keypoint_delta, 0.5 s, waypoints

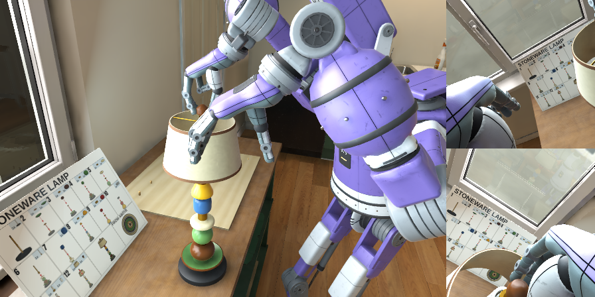R -40 237 691, 0 100 -1, -93 0 36, 20, tips 13 29 124, 24 63 126, 6 64 125, -10 42 56. L 24 240 476, 0 100 0, 100 0 -9, 96, tips 15 12 123, 21 -106 124, 4 -106 125, -13 -107 122. Base. Camera 722, 1 44 90, 100 -3 0

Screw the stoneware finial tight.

R500500498507500505496500500t500499500i500501500m500501500r500500500 L500500499 B499500500
